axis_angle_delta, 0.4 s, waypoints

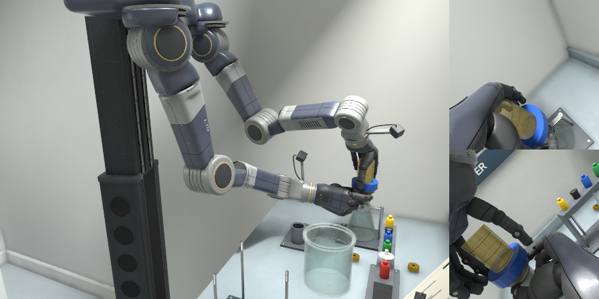R 537 101 142, 82 55 -18, 56 -83 0, 21, tips 15 22 124, 15 71 125, 6 45 63, -10 43 56, -22 41 51. L 544 103 185, 0 0 -100, -46 -89 0, 80, tips 15 1 125, 21 -94 126, 4 -94 125, -12 -95 122, -28 -96 107. Base. Camera 337 -882 555, -19 94 -28, 98 19 -4

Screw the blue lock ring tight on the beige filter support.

right position: 0.1 -0.1 0.0; rotation: -0.04 -0.06 -1.00 0.1; gripper: 0.5; thumb: 0.2 1.5 -0.3; index: 0.2 -1.3 -0.3; middle: 0.0 0.0 0.0; ring: 0.0 0.0 0.0; little: 0.0 0.0 0.0
left position: 0.0 -0.1 0.0; rotation: -0.01 -0.04 1.00 3.3; gripper: 5.9; thumb: 0.0 -0.8 0.0; index: 0.0 0.9 0.0; middle: 0.0 0.9 0.1; ring: 0.0 1.2 0.0; little: 0.0 0.9 0.3
base: 0.0 0.0 0.0
